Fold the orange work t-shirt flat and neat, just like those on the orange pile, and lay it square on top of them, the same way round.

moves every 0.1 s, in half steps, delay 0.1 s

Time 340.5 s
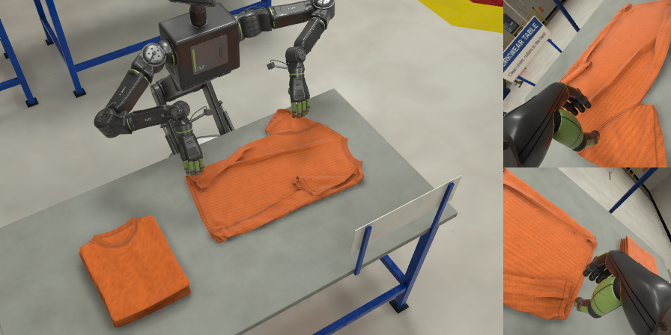C550 R448901586498600504535505407041t515519624i521575625m504575625r487576622l472577609e368876617 L543901657501600494487507599044t515483624i521424625m504424625r487423622l472421609e574843751

R516496471496518496500 L519494430484498499500
R514498475496516498500 L516498439486498497500t500501500m500499500r500499500l500499500
R511498479496514498500 L513500451488498499500
R509500485496510498500t500499500i500501500r500501500e514498495 L509500461492498499500i500499500m500499500r500499500
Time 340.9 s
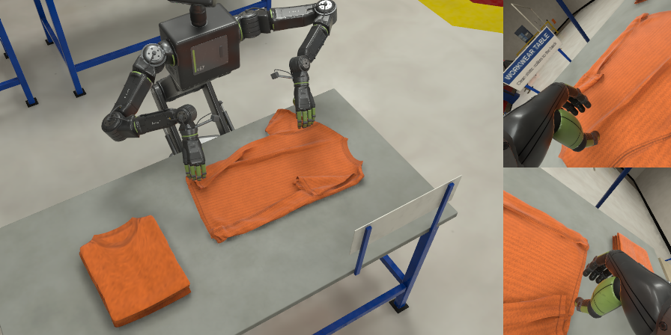C550 R451901579499600501522502403042t515519624i521575625m504575625r487576622l472578609e374877614 L547901641502599483486517598045t515483624i521423625m504423625r487423622l472420609e574843741

R505500490498506500500 L506500475494500498500
R504500494498504500500 L501498486
L502500496
L500498500498500500500
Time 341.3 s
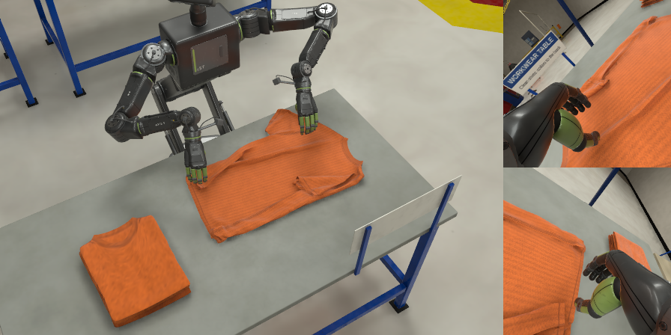C550 R453901577500600500518500402043t515518624i521576625m504575625r487576622l472578609e376876614 L548901636503598480486520597046t515484624i521422625m504423625r487422622l472420609e574844738

hold
hold
B503498500
B513492500
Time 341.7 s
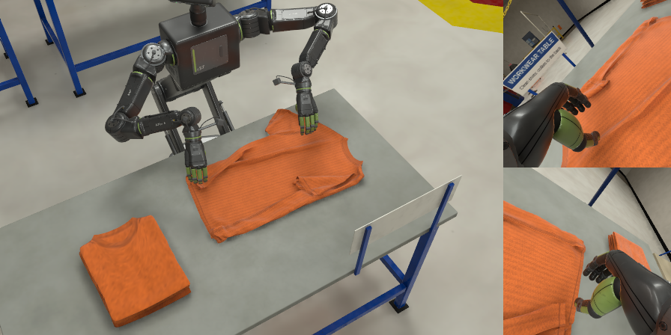C550 R453901577500600500518500402043t515518624i521576625m504575625r487576622l472578609e376876614 L549901636503598479486521597046t515484624i521422625m504423625r487422622l472420609e574844738

B527485500
B539478499
B545474499
B546474499
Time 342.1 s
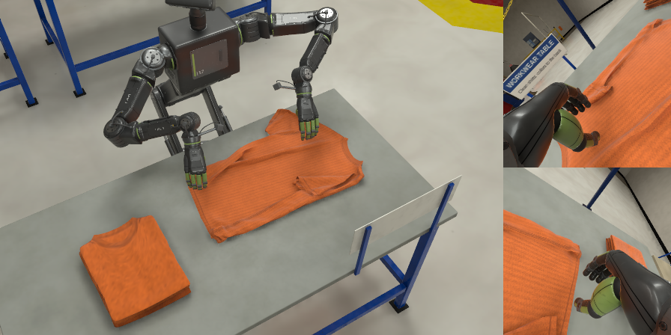C550 R453901562500600499518499402043t515518624i521576625m504575625r487576622l472578609e376877596 L549901621503598479486521597046t515484624i521422625m504423625r487422622l472420609e574844720

B542476499
B533481499
B520488500
hold
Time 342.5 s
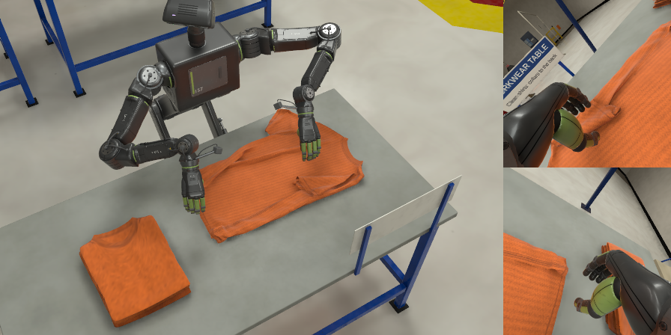C550 R453902543500600500518500402043t515518624i521576625m504575625r487576622l472578609e376876581 L549902601503598480486520597046t515484624i521422625m504423625r487422622l472420609e575844705

hold
hold
hold
hold
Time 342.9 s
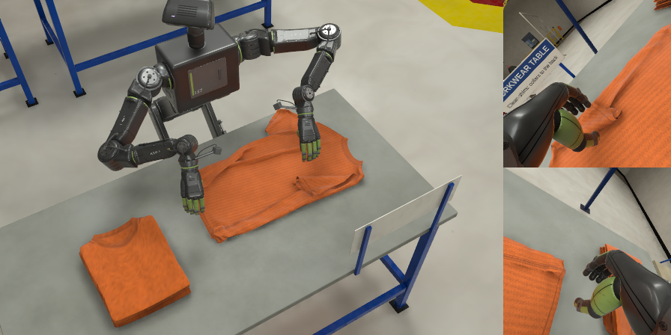C550 R452900543500600499518499402043t515518624i521576625m504575625r487576622l472578609e376876579 L548901602503598479486521597046t515484624i521422625m504423625r487422622l472420609e575844703

R500502494
hold
hold
hold
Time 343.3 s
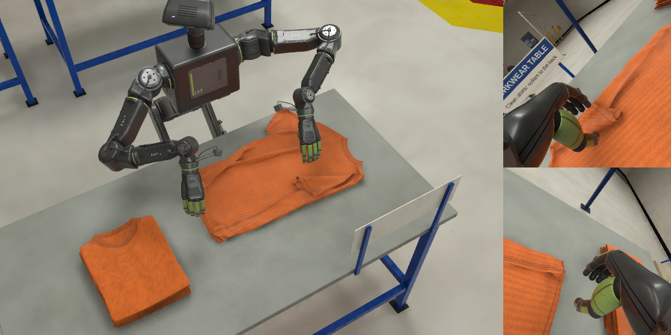C550 R453901541500600500518500402043t515518624i521576625m504575625r487576622l472578609e376876579 L549901600503598480486521597046t515484624i521422625m504423625r487422622l472420609e575844703

hold
R502502500 L502500496500498500500
R508506499502498500500 L505504490500496500500
R514512501504494502500 L511508479498492500500
